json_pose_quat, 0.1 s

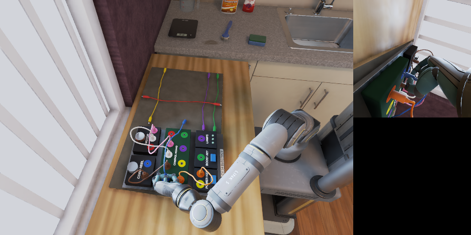R 527 242 963, 14 -84 -52, 99 14 4, 1, tips 14 29 89, 15 47 92, 6 38 53. Base. Camera 448 507 1623, 9 -61 -79, -99 -14 -1
{"arm": {"position": [0.527, 0.242, 0.963], "rotation": [0.380, 0.581, 0.652, -0.305], "gripper": 0.001, "thumb": [0.014, 0.029, 0.089], "index": [0.015, 0.047, 0.092], "middle": [0.006, 0.038, 0.053]}, "base": [0.000, 0.000, 0.000]}

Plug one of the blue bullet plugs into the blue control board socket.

{"arm": {"position": [0.526, 0.241, 0.953], "rotation": [0.379, 0.578, 0.654, -0.309], "gripper": 0.000, "thumb": [0.019, 0.049, 0.077], "index": [0.021, 0.027, 0.076]}}
